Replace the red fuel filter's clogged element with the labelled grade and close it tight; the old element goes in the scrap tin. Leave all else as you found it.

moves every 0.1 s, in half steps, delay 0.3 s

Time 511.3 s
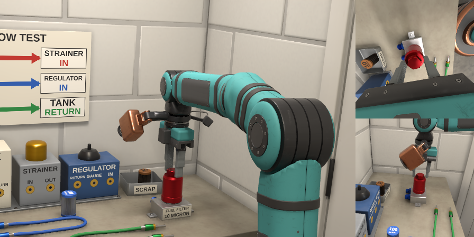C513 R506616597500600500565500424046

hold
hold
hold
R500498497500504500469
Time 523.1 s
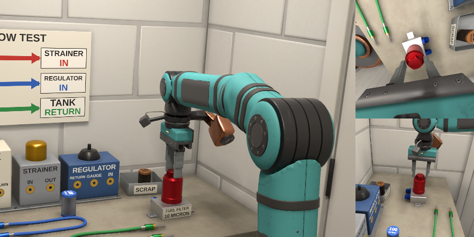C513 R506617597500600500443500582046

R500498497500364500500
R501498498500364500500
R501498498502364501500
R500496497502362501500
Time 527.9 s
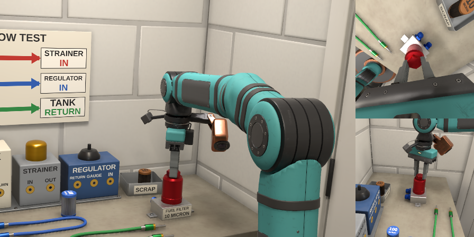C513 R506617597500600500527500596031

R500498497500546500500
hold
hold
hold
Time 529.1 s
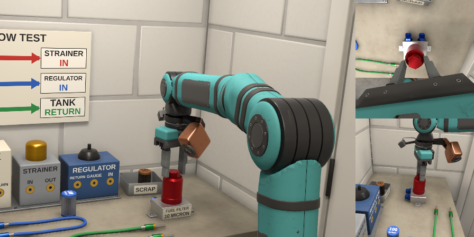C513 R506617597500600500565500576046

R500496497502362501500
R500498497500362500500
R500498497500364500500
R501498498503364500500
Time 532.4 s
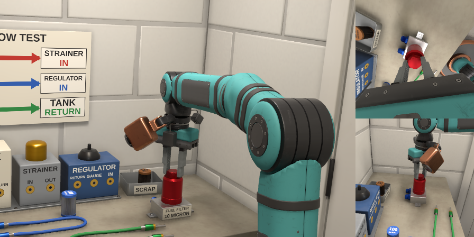C513 R505617597500600500586500449031

R501498498500626500500
R502498497500632500500
R501498496500634500500
R501498496500634500500
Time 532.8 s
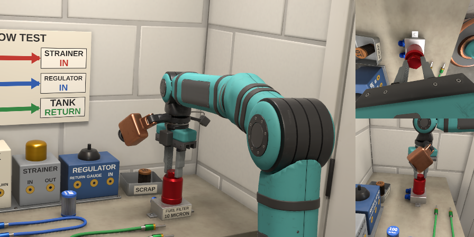C513 R505617597500600500552500415031

R501498496500634500500
R501498496500634500500
R501498496500634500500
R501498496500634500500
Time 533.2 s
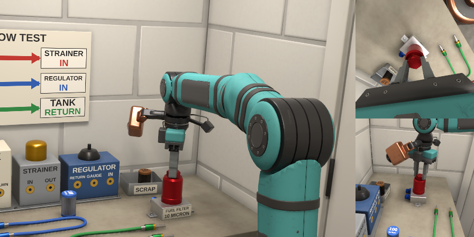C513 R505617597500600500474500403031

R501498496500634500500
R501498496500634500500
R501498496500634500500
R499498494500634500500
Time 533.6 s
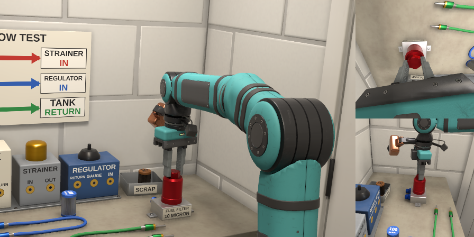C513 R506617597500600500407500462031

R499498494500632500500
R499498494500632500500
R499498494500634500500
R499498494500634500500
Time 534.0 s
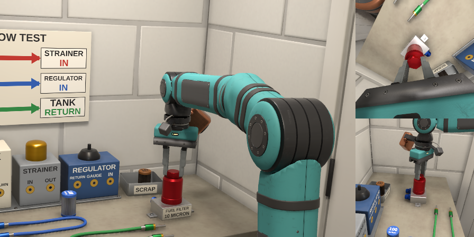C513 R506618597500600500409500541031

R499498494500634500500
R498498496500630500500
R498498496500616500500
R498498496500596500500
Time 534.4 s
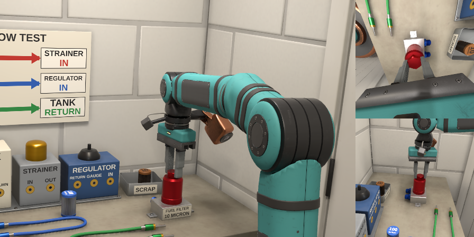C513 R506618597500600500458500591031

R498498496500570500500
R498498496500548500500
R498498496500528500500
hold
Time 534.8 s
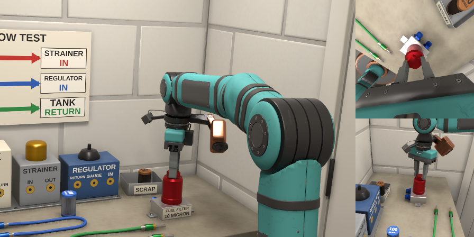C513 R506618597500600500524500597031

hold
hold
R498498496500508500500
R498498496500514500500
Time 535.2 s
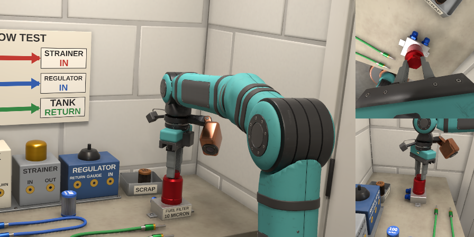C513 R506618597500600500540500592031

R498498496500520500500
R498498496500520500500
R498498496500522500500
R498498496500522500500
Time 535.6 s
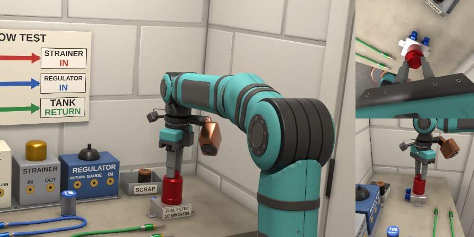C513 R506618597500600500544500590031

R500498497500522500500
R500498497500520500500
R500498497500520500500
R500498497500500500500
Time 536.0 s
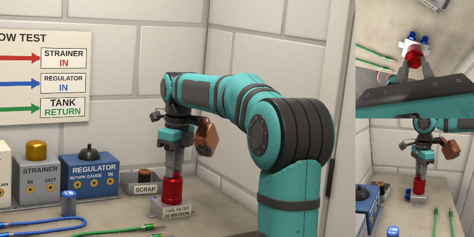C513 R506618597500600500555500584031

hold
R500498497500494500500
hold
hold
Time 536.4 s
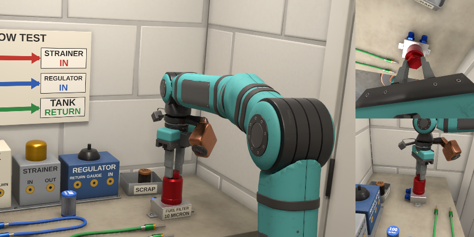C513 R506618597500600500558500581031

R500498497500498500517
hold
hold
hold
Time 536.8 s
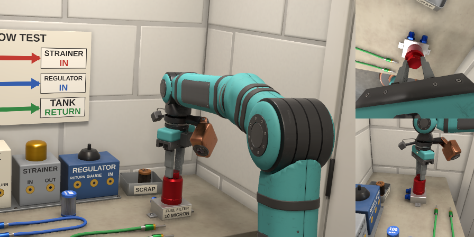C513 R506618597500600500557500582044

R501494498500500500532
R501486498
R500472497
R502452494
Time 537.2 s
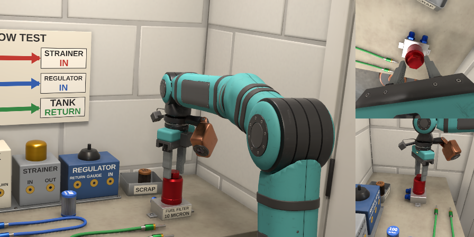C513 R506618597500600500556500583069

R504432485
R511418467
R517416450
R521430438
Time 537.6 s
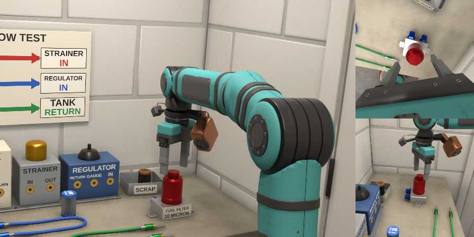C513 R506611596500600500557500582080

R523448436
R517470450
R512482466
R506492482
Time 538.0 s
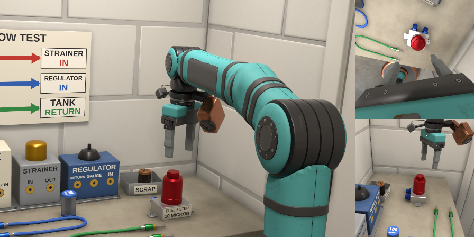C513 R509598587500600500557500582080

hold
R501496496
hold
hold
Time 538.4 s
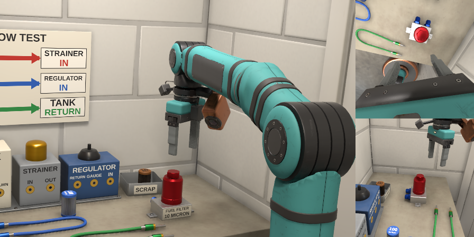C513 R511596583500600500557500582080

hold
hold
hold
hold
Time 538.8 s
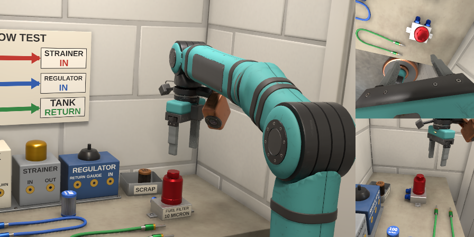C513 R511596583500600500557500582080

hold
hold
hold
hold
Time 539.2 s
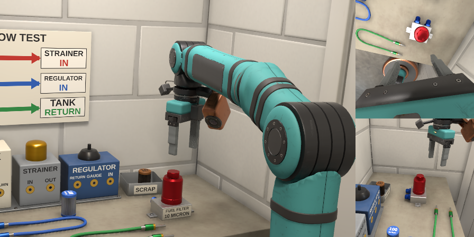C513 R511596583500600500557500582080

done
